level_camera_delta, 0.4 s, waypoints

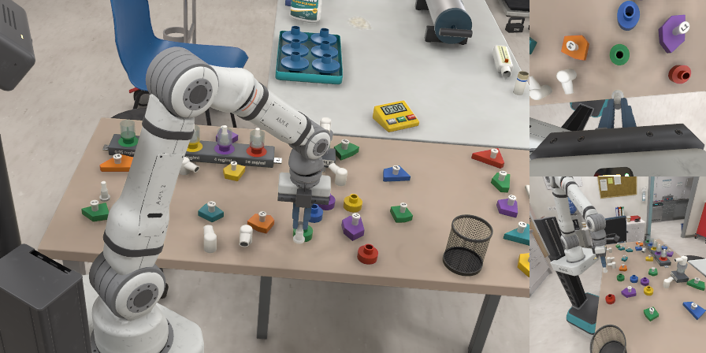R 134 1000 1231, 0 100 1, 100 0 -6, 11. Base. Camera 1109, 3 58 81, 100 -5 0

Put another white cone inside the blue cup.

R408474605500500500489 B500500500
